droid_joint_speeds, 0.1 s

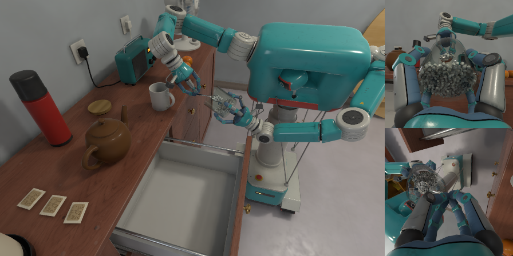R joints 99 116 -88 113 -40 85 -21, 330 -405 318, -11 53 -84, -82 -53 -22, 1, tips 0 -6 122, 9 0 125, 0 8 124, -8 0 123. L joints 80 -4 -95 72 -101 -52 -49, 327 -292 274, 0 -86 52, -66 39 65, 81, tips 0 47 123, 50 0 123, 0 -48 123, -46 0 123. Torso joints 251. Camera 1022 -207 770, -71 -22 -67, -28 96 -2

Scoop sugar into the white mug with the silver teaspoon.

[0.02, 0.30, 0.03, 0.28, -0.12, -0.38, -0.32, 1.00, 0.000, 0.000, 0.000, 0.000, 0.000, 0.000, 0.000, 0.000, 0.000, 0.000, 0.000, 0.000, 0.00, 0.00, 0.00, -0.01, 0.00, 0.00, 0.01, 0.47, 0.000, 0.000, 0.000, 0.000, 0.000, 0.000, 0.000, 0.000, 0.000, 0.000, 0.000, 0.000, 0.000]
